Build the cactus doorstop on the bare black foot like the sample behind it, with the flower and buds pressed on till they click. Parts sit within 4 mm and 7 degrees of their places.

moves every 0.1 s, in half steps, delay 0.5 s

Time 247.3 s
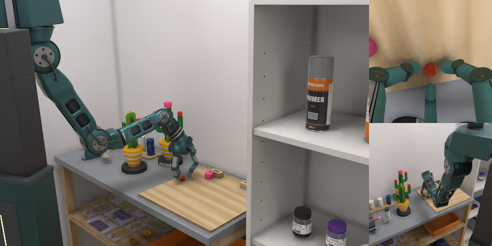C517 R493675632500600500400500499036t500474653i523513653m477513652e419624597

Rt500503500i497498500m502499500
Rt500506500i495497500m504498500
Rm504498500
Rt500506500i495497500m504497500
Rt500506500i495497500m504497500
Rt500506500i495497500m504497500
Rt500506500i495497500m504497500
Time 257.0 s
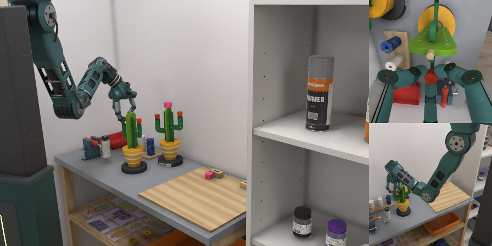C517 R432629679504600508404506473014t500486652i513507652m485509651e397596610

Ri495499498m508494496
Ri495499498m508494496
Ri495499498m508494496
R500502500i495499498m508494496
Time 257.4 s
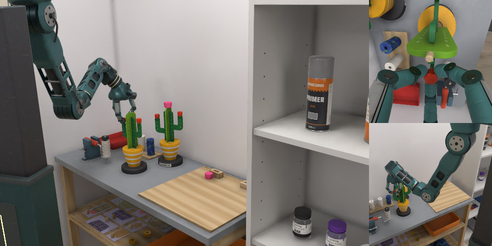C517 R432630679504600508404506474014t500486652i513508653m485509652e397596610

Ri495499498m508494496
Ri495499498m507494496
R500502500i495499498m507494496
Ri495499498m507494496
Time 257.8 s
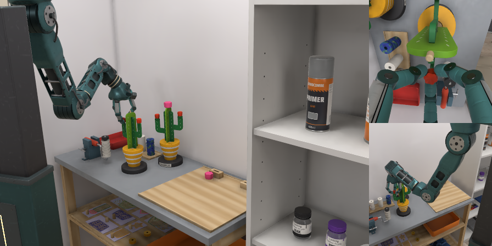C517 R432630679504600508404506473015t500486652i513508653m485509652e397596609

Ri495499499m507494497
Rt500502499i498500499m503497498
Rt500499500i501500500m499500500
hold
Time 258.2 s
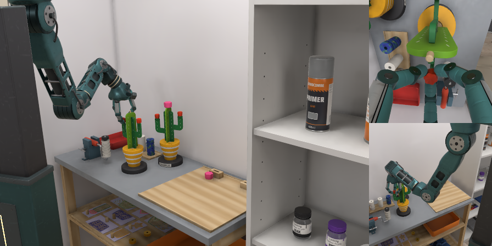C517 R432630679504600508404506473015t500486652i513508653m485509652e397596609

Rt500498500i502501500m499501500
Rt500498500i502501500m498501500
Rt500496500i504502500m497502500
Rt500495500i504502500
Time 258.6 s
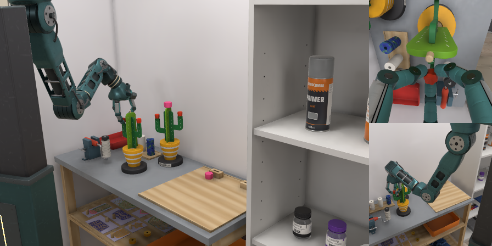C517 R432630679504600508404506473015t500485652i513508653m485509652e397596609

hold
Rm500500501
hold
hold
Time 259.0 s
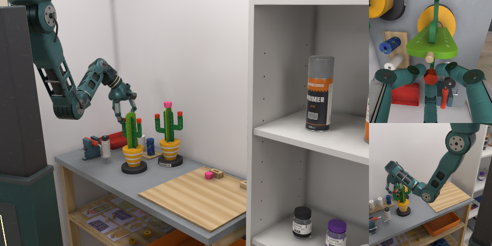C517 R432630679504600508404506474020t500483653i515509653m483510652e397596609

hold
R500492500
R500482500
R499480501496502499500
R497484503491502495500
R496490504488502492500
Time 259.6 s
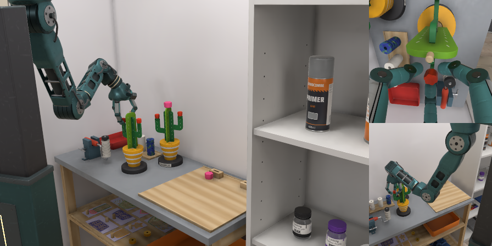C517 R432630679504600508404506473027t500478653i519511653m481511653e397596609

R495490506485502489500
R495492506483504489500
R495492506483504489500
R496492504484502491500
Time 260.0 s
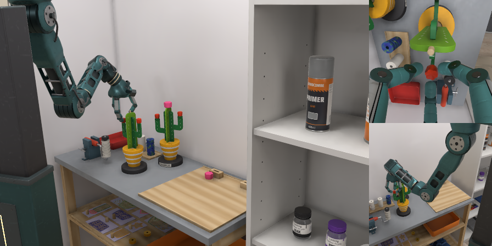C517 R432627679505600506404506474027t500478653i519511653m481511653e397596611

R497492503487502491500
R499496501491502495500
hold
hold
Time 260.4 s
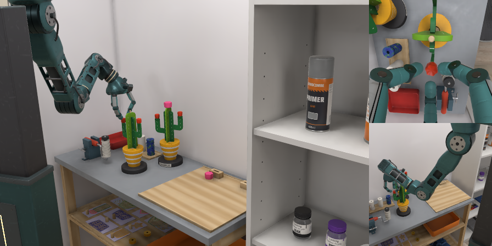C517 R431625680512599495404511475027t500478653i519511653m481511653e396593616

R499502501496500496500t500504500i496498500m504498500
R496506504490502493500t500505500i495497500m505497500
R493506507484502491500t500505500m505497500
R492506509484502491500t500505500i495497500m505497500
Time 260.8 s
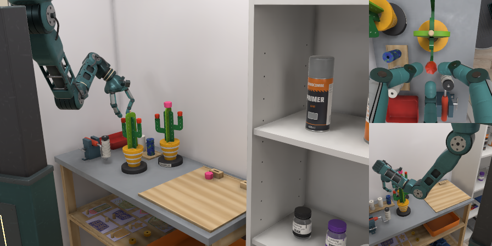C517 R431624680517598487404514476027t500478653i519511653m481511653e395591621

R493506507485504489500t500505500i495497500m505497500
R495506506487504491500t500505500i495497500m505497500
R497506503491502495500t500505500i495497500m506497500
R500508500494500497500t500505500i495497499m506497499
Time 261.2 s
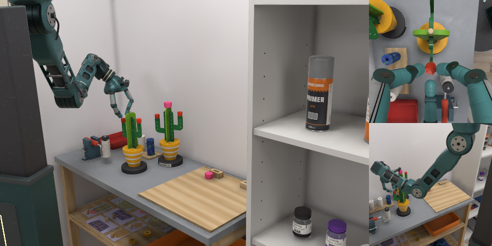C517 R430625680520596482404516476019t500482653i516509653m484509653e394590623

R503508497t500505500i495497499m506497499
R503508497t500505500i495497500
R503508497t500505497i493496496m507496496
Rt500514492i482490488m518490488
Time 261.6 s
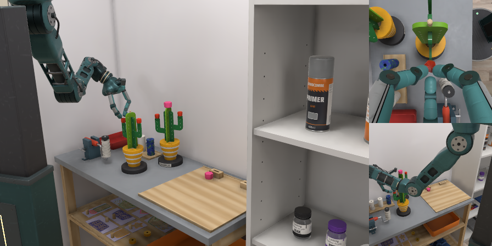C517 R429626682527592471405520476007t500488653i510506653m490506653e392586628

Rt500522486i473485479m527484479
Rt500522486i473484478m528484477
Rm528484478
hold
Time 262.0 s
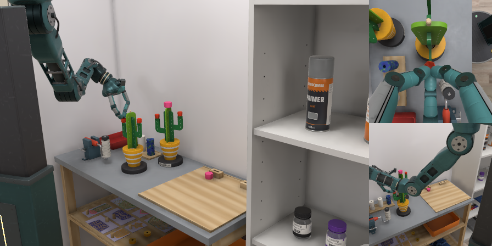C517 R429627681528591470405520475000t500491654i508504654m493504654e392585629

hold
R506508497
R508510497
R508510494
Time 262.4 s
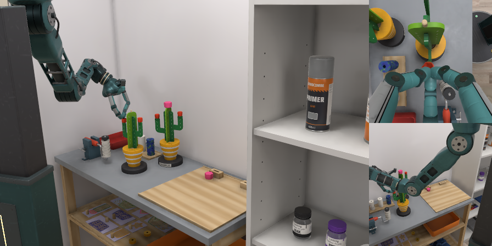C517 R430627682528591470405520475000t500493652i506503652m494503653e392586629

R508512494
Rt500520488i475485481m526485480
Rt500516491i479488486m522488485
Rt500512494i484491490m517490489
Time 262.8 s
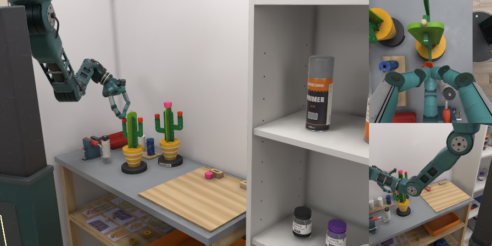C517 R430627682528591470405521475000t500493652i506503652m495503653e392586629

Rt500508496i490494494m511493493
Rt500506498i492495496m510494495
R504510496t500507497i490494495m511494494
R503510494t500508496
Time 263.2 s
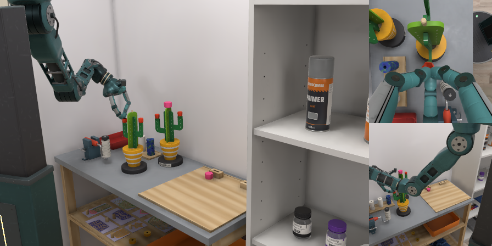C517 R430627681528591470405520475000t500493652i506503652m495503653e392586629

R501508493t500506497i491495495m510494494
R498508493
R497506494
R497504494
R498500496t500507497
R499496499t500508496i490494494m511494493
R497490503i489493493m512493492
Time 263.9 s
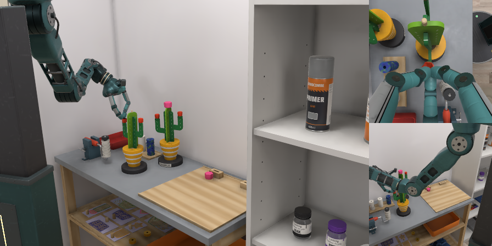C517 R430627681528591470405521475000t500493653i506504653m494504653e392586629

R495484506t500510495i488493492m513492492
R493478507t500511494i486492491m514492491
R493478507m515491490
R496486504t500512493i485491490m516491489
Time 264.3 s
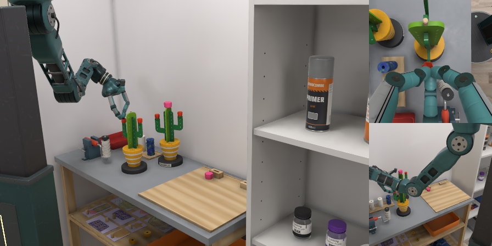C517 R429627680527591470405520475000t500492653i506504653m494504653e392586628

Rt500513493i484490489m517490489
Rt500512493i484491489
Rt500505498i493496496m508496496
R501500499501500501500t500502498i496498497m505497497
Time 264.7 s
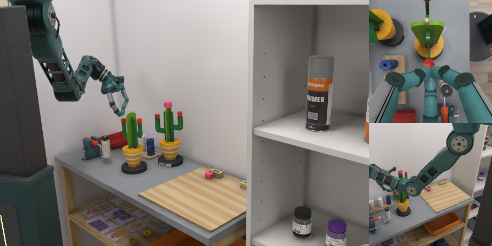C517 R428623682527591470405520475000t500493653i506504653m494503653e391585630

R503502497506500505500t500496499i502501498m499501498
R507506493512500511500t500489499i509505499m490506499
R510508490519500515500t500486500i513507500m487508499
R512508490522500518500
R512508490521500519500
R511508491521500519500
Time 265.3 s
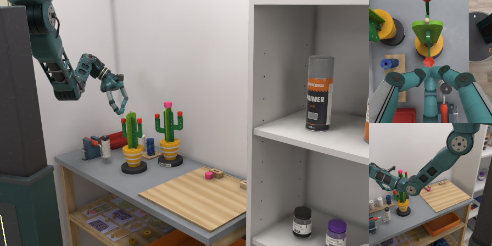C517 R428622682527592470405520475000t500492653i507504653m494504653e391585630

R511508491521500519500
R510508490518500516500t500501500i499500500m501500500
R508510491515500514500
R504514496510500510500
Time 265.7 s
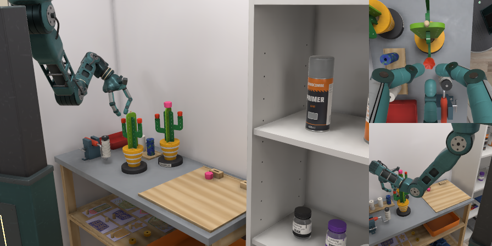C517 R429623681517597482403513477023t500479652i517510652m483510652e394589625

R503522497
R500522500
R500514500
hold
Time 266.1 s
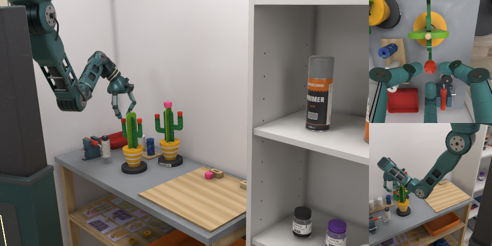C517 R431625679504600496402503478029t500477652i520511653m480511652e398592618

hold
hold
R500500500
Rt500501500i499499500m501500500
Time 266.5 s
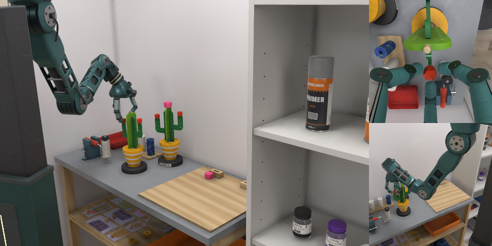C517 R432629678500600500402500479027t500478652i519511652m481511652e398594615

Rt500507500i494496500m506497500
Rt500506500i495497500m505497500
Rt500504498i495497497m505497498
Rt500501500i499500500m500500501
Rt500503498i496497498m504498498
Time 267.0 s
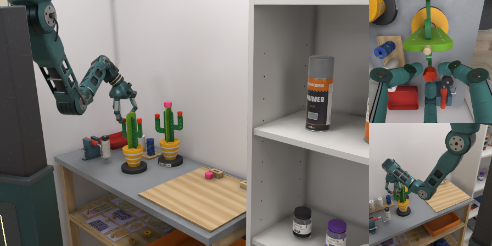C517 R432630678500600500402500479026t500478652i519511652m481511652e398594615

Rt500507498i492495497m507496497
Ri491495496m509495495
Rm508495496
hold
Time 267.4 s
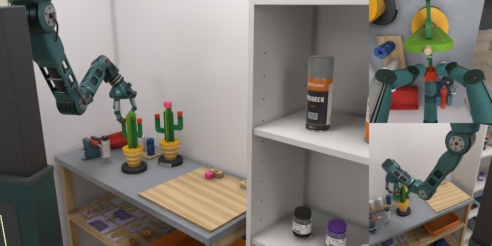C517 R432630679500600500402500479017t500483652i515509652m485509652e398594615

hold
hold
hold
hold
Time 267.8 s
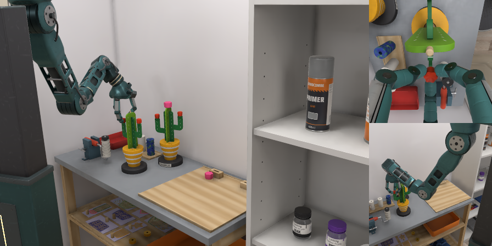C517 R432630679500600500402500479015t500484652i514508652m486508652e398594615

R500500503
hold
R499498501
R499498501
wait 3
Rt500503498i496498498m504498498
Rt500500499i499500500m501500500
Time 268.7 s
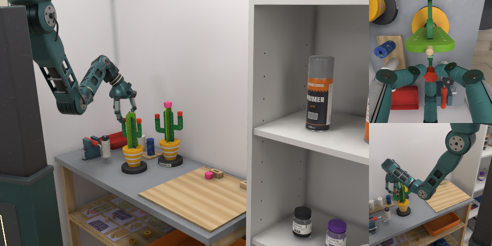C517 R432630679500600500402500479015t500484652i514508652m486508652e398594615

Rt500499500i501500500m499500500
Rt500498500i501501500m498501500
Rt500498500i502501499
Rt500497500i503501500m498501500
Rt500497500i503502500m497502500
hold
Rt500498500
Ri501501500
hold
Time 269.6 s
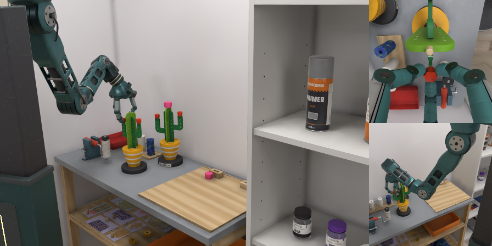C517 R432629679500600500402500479019t500482652i515509652m484509652e398594615

hold
hold
hold
R501476499501504501500t500494500i506503500m495503500
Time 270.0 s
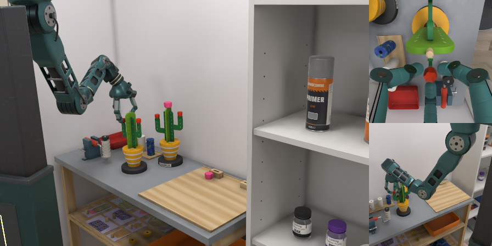C517 R432629679500600500402500479027t500478652i519511652m481511652e398594615

R506450497504510501500t500488500i510506500m490506500
R521426489510520498500t500483500i514508500m486508500
R542418479514528499500t500486500i512507500m488507500
R565430471517532502500t500492500
R583456463518532501500
R593482461517534499500
R596500461517534499500
